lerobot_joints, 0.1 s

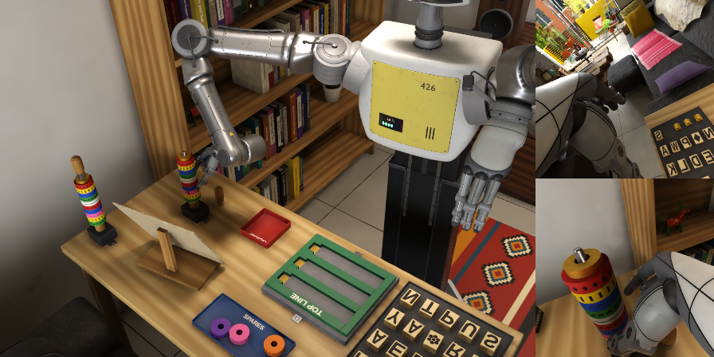R joints 70 88 -117 129 -142 95 42, 346 -580 952, 55 -45 -71, -66 -75 -4, 42, tips 12 11 134, 16 91 135, 6 47 80, -11 43 71. L joints 76 78 -28 118 -94 102 -125, 500 247 1339, 0 0 -100, -100 0 0, 104, tips 9 10 133, 25 -112 135, 6 -113 135, -11 -113 131. Torso joints 811. Base. Camera 1267 375 1990, -62 -46 -63, -55 83 -7
{"right_j1.pos": 69.8, "right_j2.pos": 88.3, "right_j3.pos": -117.0, "right_j4.pos": 128.9, "right_j5.pos": -142.5, "right_j6.pos": 95.2, "right_j7.pos": 41.9, "right_grip.pos": 41, "right_thumb_x.pos": 12.0, "right_thumb_y.pos": 10.7, "right_thumb_z.pos": 133.9, "right_index_x.pos": 16.4, "right_index_y.pos": 90.6, "right_index_z.pos": 135.4, "right_middle_x.pos": 6.4, "right_middle_y.pos": 47.2, "right_middle_z.pos": 79.9, "right_ring_x.pos": -10.6, "right_ring_y.pos": 43.2, "right_ring_z.pos": 71.3, "left_j1.pos": 76.1, "left_j2.pos": 78.3, "left_j3.pos": -27.7, "left_j4.pos": 118.1, "left_j5.pos": -94.4, "left_j6.pos": 102.3, "left_j7.pos": -125.1, "left_grip.pos": 100, "left_thumb_x.pos": 8.8, "left_thumb_y.pos": 9.9, "left_thumb_z.pos": 133.1, "left_index_x.pos": 24.9, "left_index_y.pos": -112.5, "left_index_z.pos": 134.8, "left_middle_x.pos": 6.5, "left_middle_y.pos": -112.6, "left_middle_z.pos": 135.3, "left_ring_x.pos": -11.4, "left_ring_y.pos": -113.2, "left_ring_z.pos": 131.3, "t1.pos": 811.4, "forward.pos": 0.0, "left.pos": 0.0, "turn_left.pos": 0.0}

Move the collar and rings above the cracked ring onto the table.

{"right_j1.pos": 69.6, "right_j2.pos": 87.8, "right_j3.pos": -116.6, "right_j4.pos": 125.6, "right_j5.pos": -142.4, "right_j6.pos": 93.0, "right_j7.pos": 40.1, "right_grip.pos": 40, "right_thumb_x.pos": 12.2, "right_thumb_y.pos": 11.3, "right_thumb_z.pos": 133.9, "right_index_x.pos": 16.5, "right_index_y.pos": 89.9, "right_index_z.pos": 135.4, "right_middle_x.pos": 6.2, "right_middle_y.pos": 47.2, "right_middle_z.pos": 79.5, "right_ring_x.pos": -10.6, "right_ring_y.pos": 43.2, "right_ring_z.pos": 71.4, "left_j1.pos": 76.0, "left_j2.pos": 78.4, "left_j3.pos": -27.6, "left_j4.pos": 118.2, "left_j5.pos": -94.3, "left_j6.pos": 102.2, "left_j7.pos": -125.1, "left_grip.pos": 100, "left_thumb_x.pos": 8.8, "left_thumb_y.pos": 9.9, "left_thumb_z.pos": 133.1, "left_index_x.pos": 24.9, "left_index_y.pos": -112.5, "left_index_z.pos": 134.8, "left_middle_x.pos": 6.5, "left_middle_y.pos": -112.6, "left_middle_z.pos": 135.3, "left_ring_x.pos": -11.4, "left_ring_y.pos": -113.2, "left_ring_z.pos": 131.3, "t1.pos": 811.5, "forward.pos": -0.1, "left.pos": 0.0, "turn_left.pos": 0.0}
